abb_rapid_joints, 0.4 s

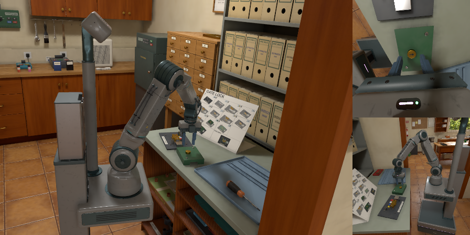R joints 11 23 54 117 -23 51 -36, 414 234 90, 0 1 -100, 100 1 0, 44. Torso joints 391. Base. Camera -33 -1119 750, 25 91 -35, 97 -24 7
MoveAbsJ [11.1,23.0,53.6,116.5,-23.3,51.1,-35.6], vmax, fine, tool0;
g_MoveTo 43.9;
Set_torso [391.3];
Set_base [0.0,0.0,0.0];

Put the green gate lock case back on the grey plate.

MoveAbsJ [11.8,22.7,53.6,116.9,-23.1,51.1,-36.3], vmax, fine, tool0;
Set_base [0.0,0.1,0.0];
